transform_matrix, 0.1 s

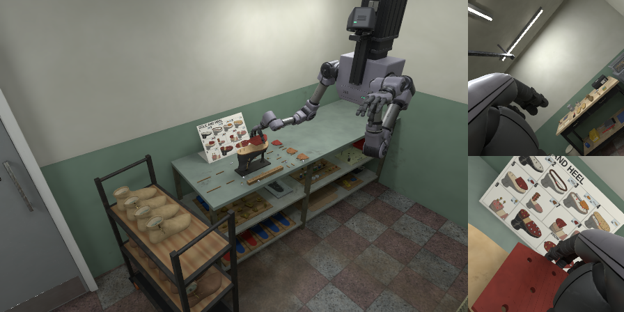R 395 -489 232, -3 4 -100, 10 -99 -5, 96, tips 15 -14 122, 26 108 123, 5 108 124, -16 107 121, -39 99 105. L 513 339 733, 63 21 -75, -77 -1 -64, 96, tips 15 12 123, 26 -105 124, 5 -106 125, -16 -106 122, -40 -102 103. Base. Camera 1507 904 1232, -46 -71 -54, -83 56 -3
right matrix: 0.994 0.102 -0.034 0.395 0.103 -0.994 0.044 -0.489 -0.030 -0.047 -0.998 0.232; gripper: 0.096; thumb: 0.015 -0.014 0.122; index: 0.026 0.108 0.123; middle: 0.005 0.108 0.124; ring: -0.016 0.107 0.121; little: -0.039 0.099 0.105
left matrix: 0.141 -0.767 0.626 0.513 -0.979 -0.012 0.205 0.339 -0.150 -0.641 -0.752 0.733; gripper: 0.096; thumb: 0.015 0.012 0.123; index: 0.026 -0.105 0.124; middle: 0.005 -0.106 0.125; ring: -0.016 -0.106 0.122; little: -0.040 -0.102 0.103
base: 0.000 0.000 0.000

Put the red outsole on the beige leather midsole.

right matrix: 1.000 0.015 -0.005 0.398 0.015 -1.000 -0.008 -0.477 -0.005 0.008 -1.000 0.228; gripper: 0.092; thumb: 0.016 0.012 0.127; index: 0.025 0.093 0.127; middle: 0.005 0.100 0.125; ring: -0.016 0.103 0.122; little: -0.040 0.099 0.105
left matrix: 0.140 -0.767 0.626 0.514 -0.979 -0.012 0.204 0.339 -0.150 -0.641 -0.752 0.733
